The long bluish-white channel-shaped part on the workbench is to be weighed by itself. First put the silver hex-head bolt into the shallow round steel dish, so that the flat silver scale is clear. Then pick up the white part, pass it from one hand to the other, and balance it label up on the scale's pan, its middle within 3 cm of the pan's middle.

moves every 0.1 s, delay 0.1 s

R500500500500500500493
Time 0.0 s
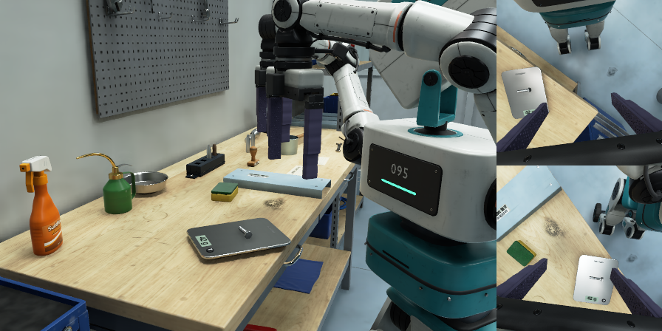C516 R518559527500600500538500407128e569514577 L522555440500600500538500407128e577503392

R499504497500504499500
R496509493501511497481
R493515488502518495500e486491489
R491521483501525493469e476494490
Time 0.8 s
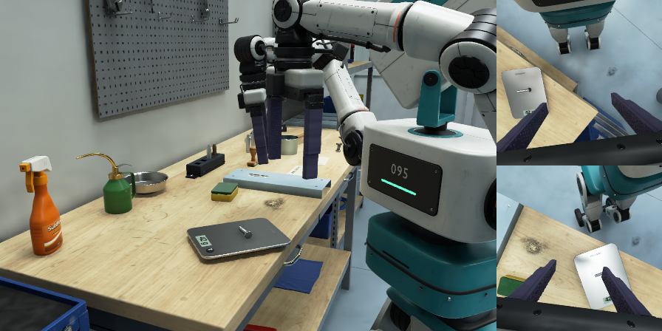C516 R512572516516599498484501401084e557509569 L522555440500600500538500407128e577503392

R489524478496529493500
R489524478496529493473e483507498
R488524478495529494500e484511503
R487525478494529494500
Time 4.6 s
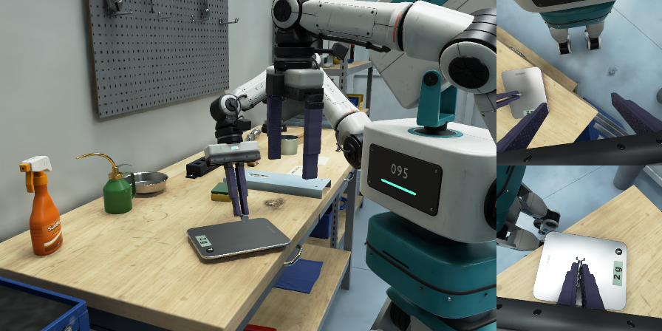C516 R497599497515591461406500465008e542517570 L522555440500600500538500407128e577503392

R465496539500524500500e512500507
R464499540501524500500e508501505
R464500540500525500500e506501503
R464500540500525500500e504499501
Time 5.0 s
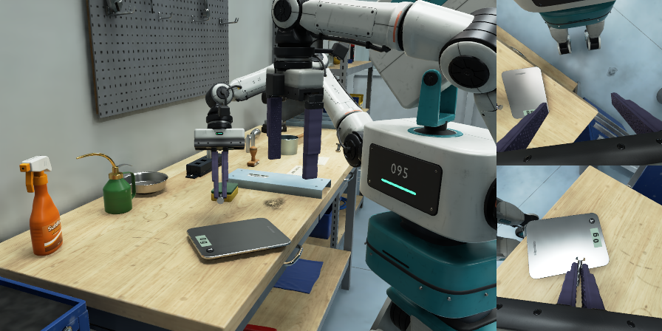C516 R482596513501590457400500499008e548518574 L522555440500600500538500407128e577503392

R464499541500525500500e501499500
R464499541500525501500e499499499
R465500541501524501500
R465500541501524501500
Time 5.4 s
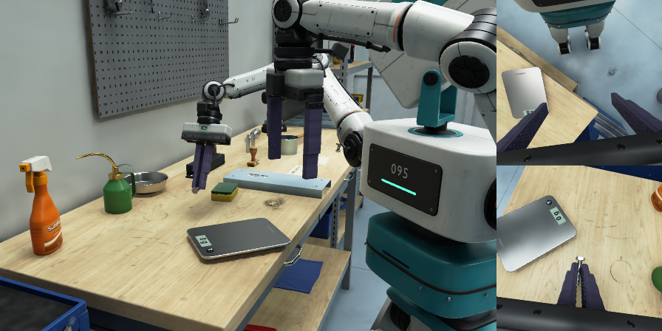C516 R466596531484590459407501537008e549519575 L522555440500600500538500407128e577503392

R464499542500525501500
R464499542500525501500
R465500542500525501500
R465499542500525501500e482501489
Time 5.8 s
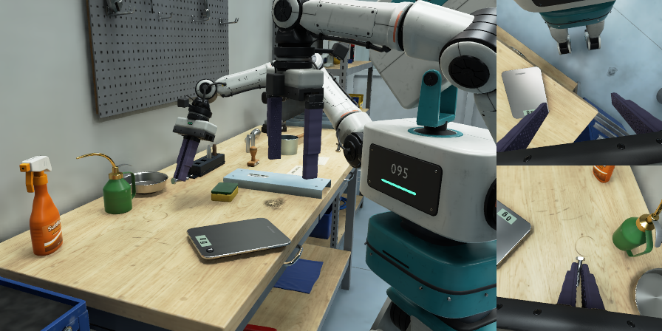C516 R451595550470590467427501568008e544520573 L522555440500600500538500407128e577503392

R466499542501525501500
R465499542501524501500
R465499543500524501500
R466500543500525501500
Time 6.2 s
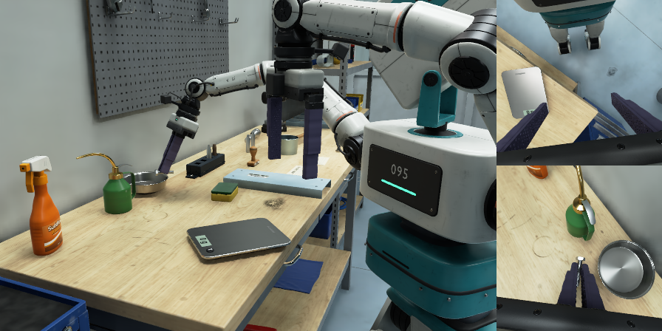C516 R435595569460589481458500591008e535522568 L522555440500600500538500407128e577503392

R468505541501524502500
R471511536501521502500
R481516524501514501500
R491518511501506501500
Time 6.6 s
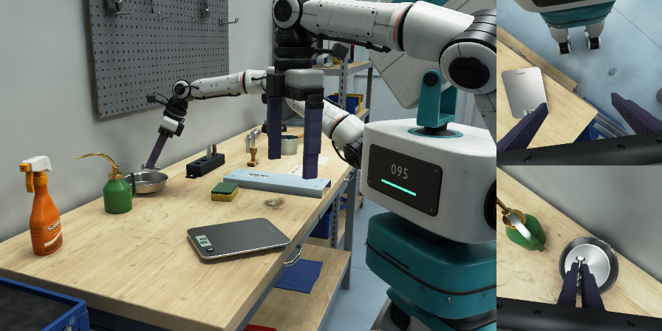C516 R421597587455589496492500600008e522531563 L522555440500600500538500407128e577503392

R497510503
R499503500500500500500
hold
hold
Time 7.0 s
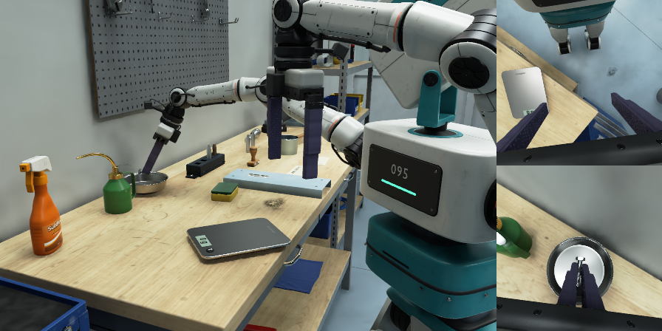C516 R419602590454589499497500600008e519535562 L522555440500600500538500407128e577503392

R500505500
R500511500
R500517500
R500518501
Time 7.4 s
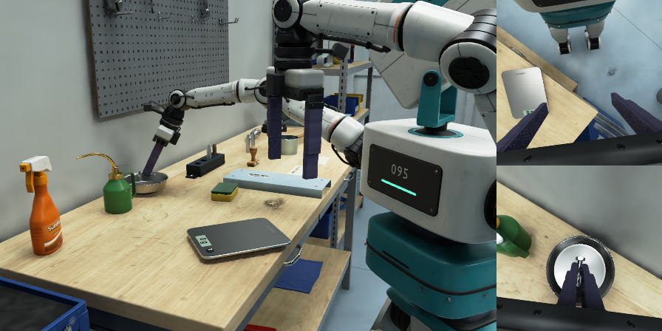C516 R419604590454589499497500600008e519536562 L522555440500600500538500407128e577503392

R499516501
R499513500500500500526
R500507500
hold
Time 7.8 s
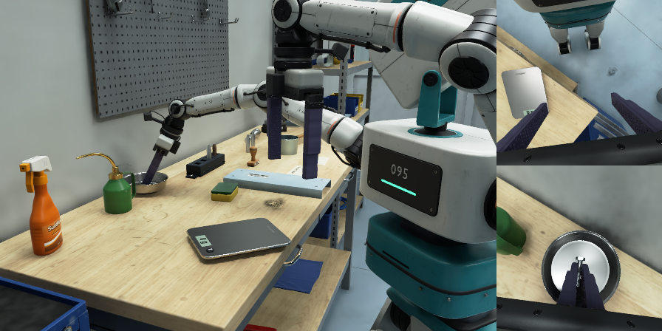C516 R418612590454589499497500600008e518539563 L522555440500600500538500407128e577503392

hold
hold
hold
hold
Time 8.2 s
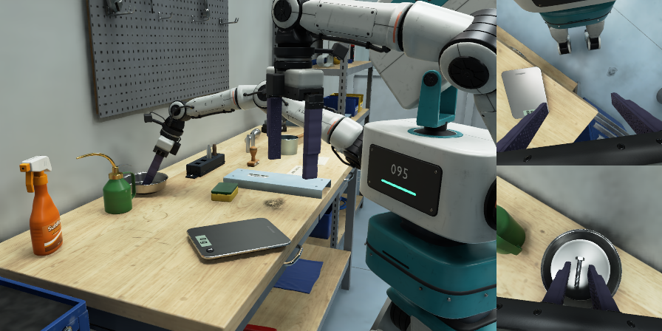C516 R419612590454589499497500600034e518539563 L522555440500600500538500407128e577503392

hold
R500492500
R502481500
R506467500
R512460501500501499511
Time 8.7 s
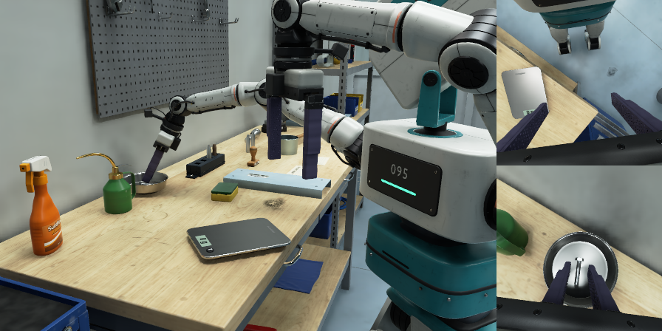C516 R419606590454589499497500600034e519537563 L521555440500600500538500407128e577503392

R526466503501503496500
R541480506501505493522e527464501
R550492508501506492500
R553501508501507491534
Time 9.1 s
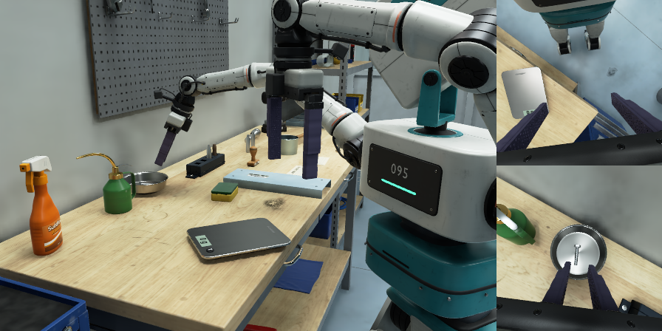C516 R433594592460592502503499600034e528524564 L522555440500600500538500407128e577503392

R554505508501507490500
R554505508501507490540
R555505507500507490540e530487506
R554505507500508490540e533494514
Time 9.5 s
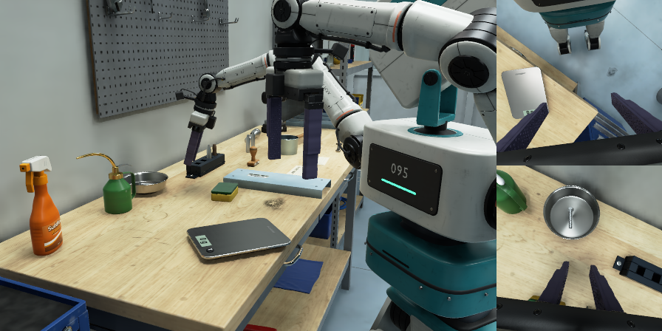C516 R457595596472596508513496599053e541512564 L522555440500600500538500407128e577503392

R554505508500508490528e533498516
R554505507500507490528e533500516
R554505506500507490500e533504516
R554504506499507490540e533507516
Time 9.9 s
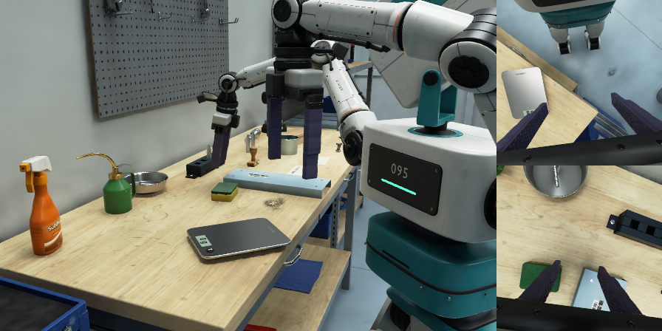C516 R480597599486599510524494597086e557510571 L522555440500600500538500407128e577503392

R554504507499507490531e533510515
R554505507499507490500e532511513
R552508506499508490500e529511511
R548511505499507491500e524509508
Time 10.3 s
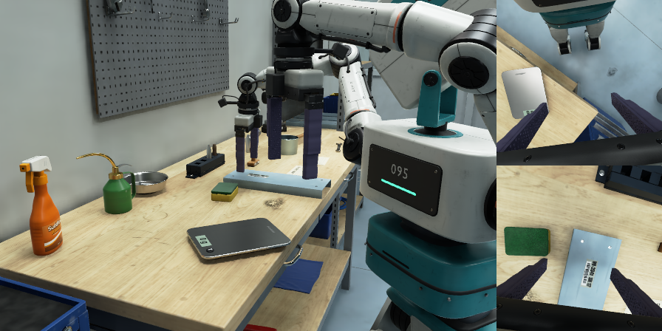C516 R504599602500600509533491594128e573514577 L522555440500600500538500407128e577503392

R535513504499505493500e515505504
R521512502499503496500
R509508501
hold
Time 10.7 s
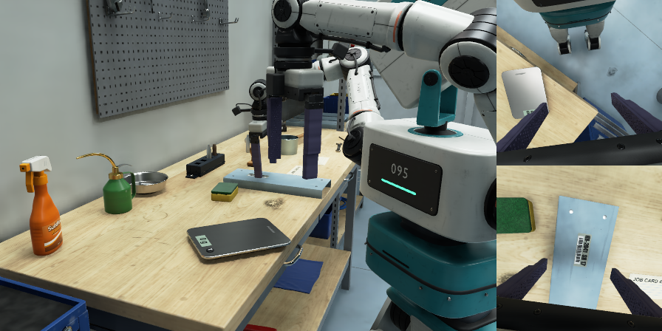C516 R517604604509599507539490592128e581517580 L522555440500600500538500407128e577503392

R500500500500500499500
hold
R500501500
R500508500
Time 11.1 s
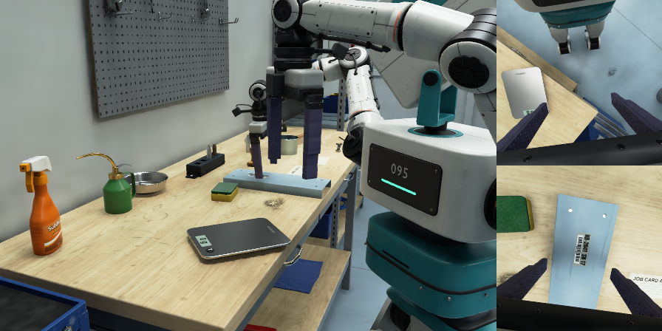C516 R517604604510599507538489592128e581517580 L522555440500600500538500407128e577503392

R500515501
R502515503
R503512505
R502510503499500500500
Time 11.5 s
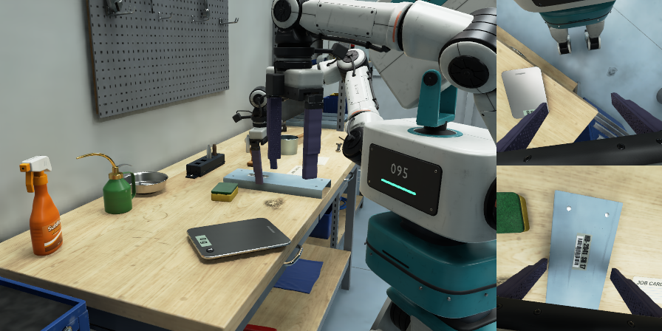C516 R518610605510599507539490592128e580518581 L522555440500600500538500407128e577503392

R501511501498500501500
R500512500495500502500
R500510499493500503500
R500507499495500503500
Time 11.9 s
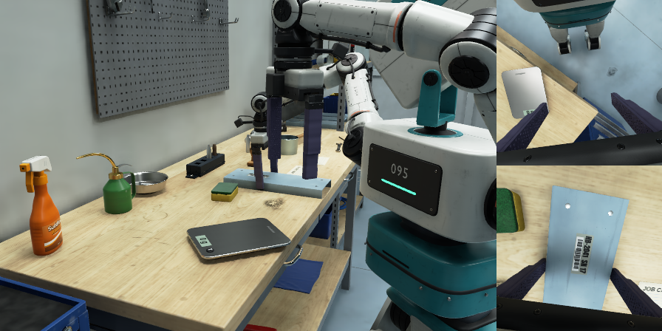C516 R518615605508600502539495592128e580521583 L522555440500600500538500407128e577503392

R500505499497500502500
R500502499
hold
hold
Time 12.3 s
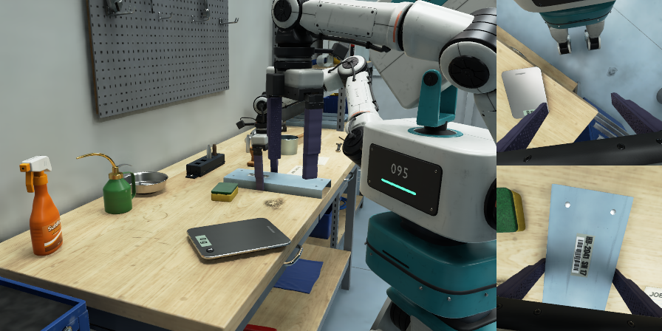C516 R518617605505600498539500592128e582523584 L522555440500600500538500407128e577503392

R500500500500500500460
R500500500500500500460
R500500500500500500460
hold
R500500500500500500460
R500500500500500500490
R500500500500500500490
R500500500500500500490
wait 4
R500490500
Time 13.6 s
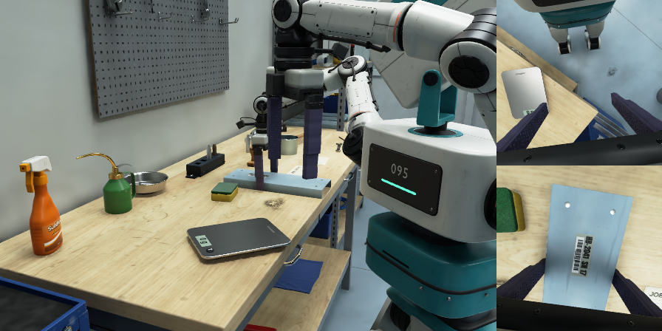C516 R518617605505600498539500592125e582523584 L522555440500600500538500407128e577503392

R500479499
R499464493500502499500
R496455484500504499500 L500500500500499500500
R493465468500508500500e507495496 L500502505501494498500
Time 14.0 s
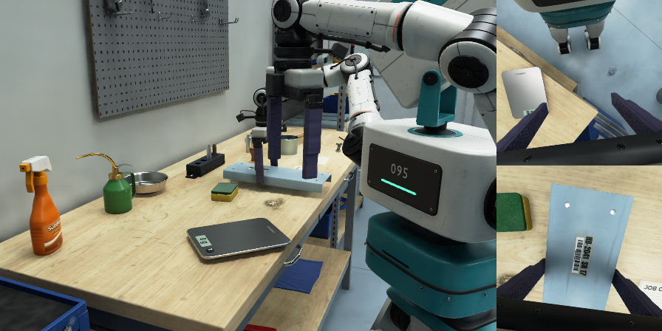C516 R518608603505600498540500592125e583520582 L522555440500600500538500407128e577503392

R490480455500511500500e507509505 L499505512503488496500
R488490449499512500500e501515510 L498508520505482494500
R487493447499513500500e494517512 L497510525507477492500
R487494447499513500500e487508507 L496510528509474493500
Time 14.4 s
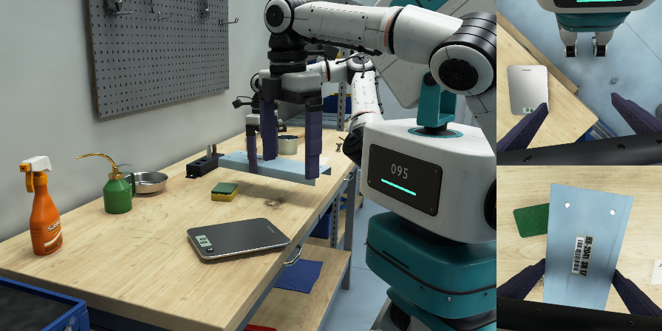C516 R514597586505600497554500584125e585521582 L521557445505600505553501415128e575504395

R488495446499513500500 L495510529510473494500
R488495445499513499500 L495509528510474494500
R487495445499513500500 L495509529511474495500
R487495446498513500500 L494509529511474497500e503498495
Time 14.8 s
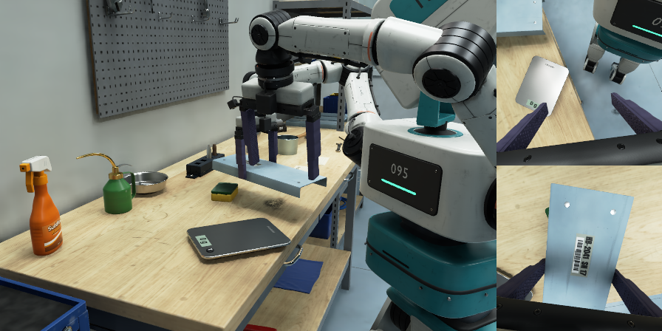C516 R509595562504600498570499571125e578520582 L519562458511597522583504444128e571507397

R488494446498513500500 L493509529511474498500e506496494
R487495445498513500500e468492490 L492509529512474499500e508494493
R486495445498513500500e466495489 L492509528512474500500e511492494
R487494446498512500500e467490483 L491509528512474502500e513490497
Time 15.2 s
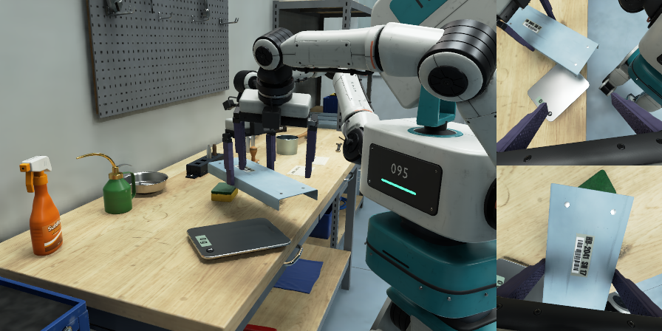C516 R503593538503600497584499555125e566514577 L516566471502591540598506482128e572506396

R488494450498512500500e468492482 L490510529512474503500e514489503
R490496460498509500500e473500489 L488514531511476504500
R493498473498506500500e481504495 L487518531509478504500
R496498486e490504499 L490518524506485503500
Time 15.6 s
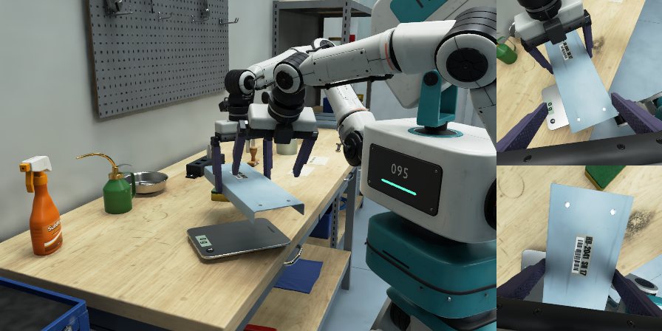C516 R499591517503600497592499539125e552511569 L511571484480583552597509522128e578501398

R499498495498501500500 L494514514503494502500
L497507506
L499502502500500501500
hold
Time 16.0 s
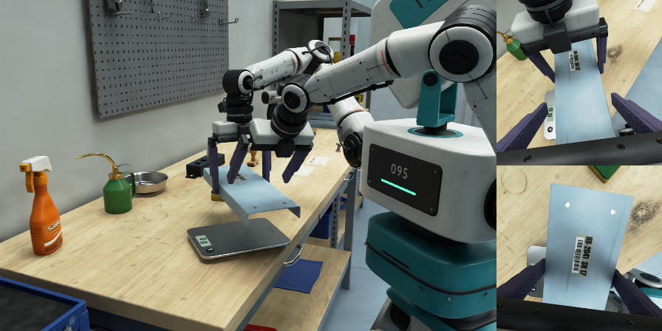C516 R498591514503600495593499537125e550512569 L508577491471579553593510536128e578501405

hold
L498509505501500500500
L496517509502500500500
L493516508
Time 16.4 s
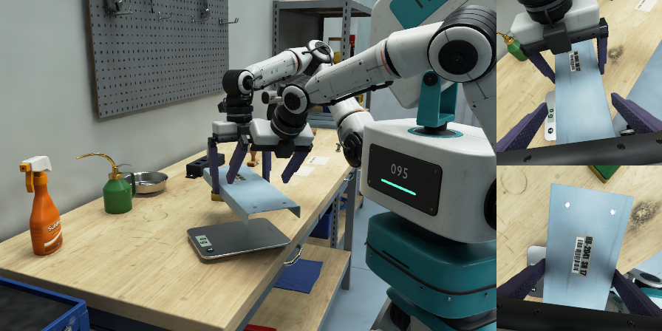C516 R498591514503600495593500537125e550512569 L507579492470579554593510537128e577501405

L492512506
L494510507501500499500
L496511508501500498500
L497511508502500496500
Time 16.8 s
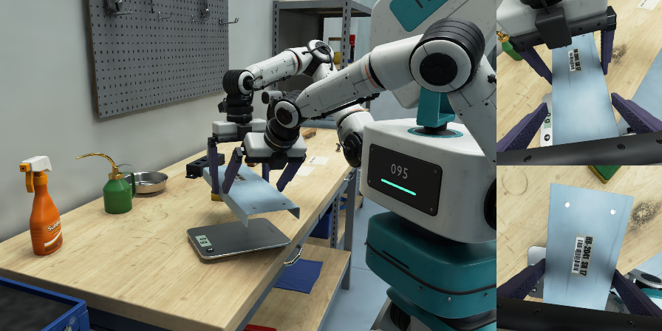C516 R498591514502600495593500536125e550512569 L504585496471578555593509536128e572505408

L498510508503500493500
L499508506502500494500
R500499499499500500500 L500505504501500497500
hold
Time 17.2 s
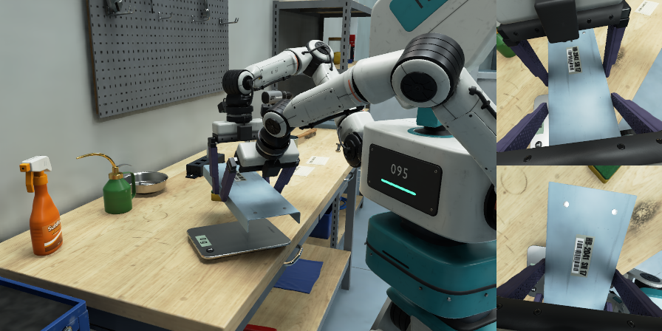C516 R498591514503600495593499537125e550512569 L503589499478579558593500536128e566510408

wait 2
L500500500500500500460
L500500500500500500460
L500500500500500500460
hold
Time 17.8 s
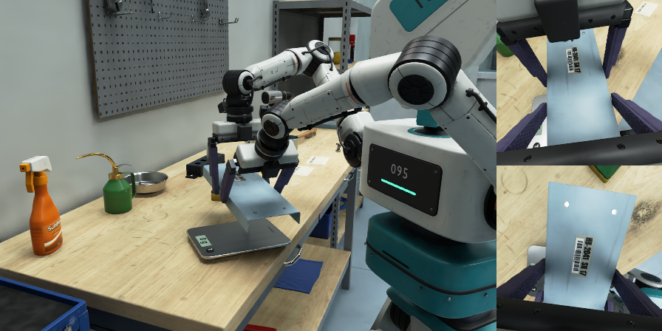C516 R498591514502600495593500537125e550512569 L503590500478579558593499536128e566511409

L501500500500500500490
L501500500500500500490
L500500499500500500490
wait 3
L501500500
hold
hold
R500500500500500500510
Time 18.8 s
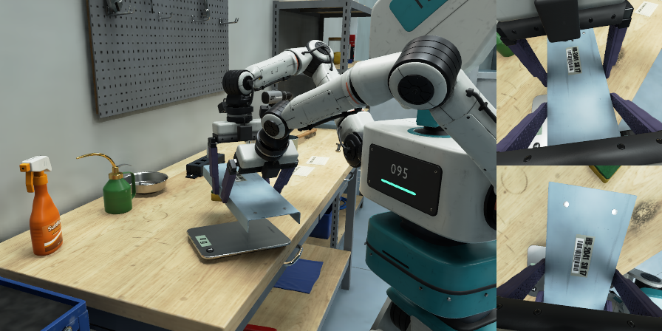C516 R498591514502600495593500537125e550512569 L503590500478579558593499537125e566511409

hold
hold
hold
hold
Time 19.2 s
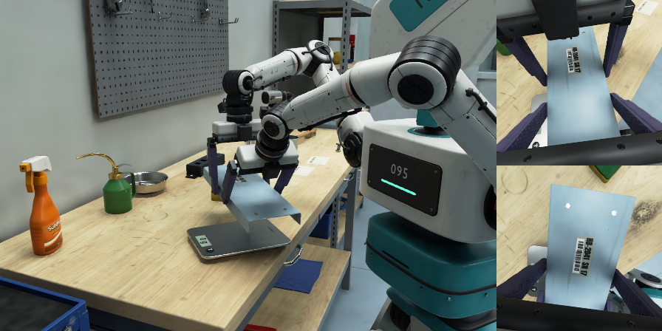C516 R498591514502600495593500537128e550512569 L504591499478579557593499537125e566511409

hold
hold
R500493501
R500484502
R500474502
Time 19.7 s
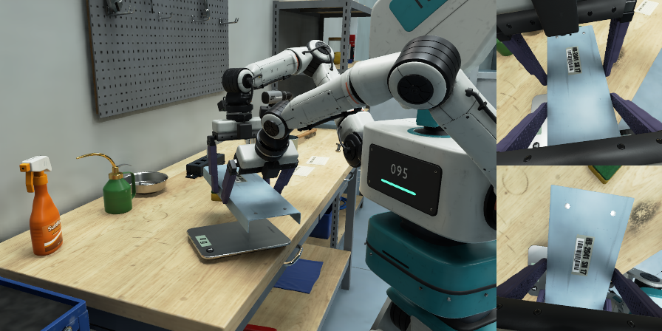C516 R498589514503600495593500537128e550512569 L504590500478579557593499537125e566511409

R499468504e505499501 L500499499
R499468514e506504508 L499502492499500500500
R500472527e510507512 L499508484498500500500
R500478537 L499519477496500499500
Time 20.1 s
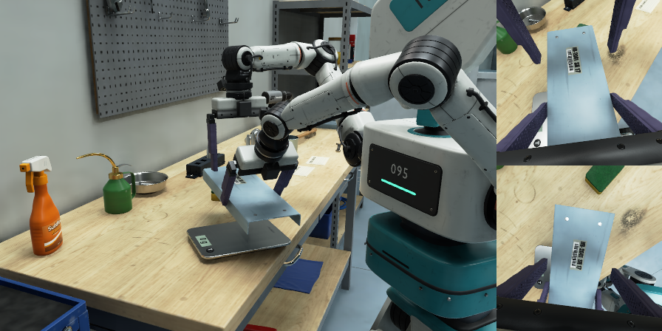C516 R497576519502600494593500537128e553512570 L503591497478580556593499537125e566511409

R500482541 L499527473495500498500
R500484542 L498525480497500499500
R500486540 L499519491499500500500
R501489530 L500509497
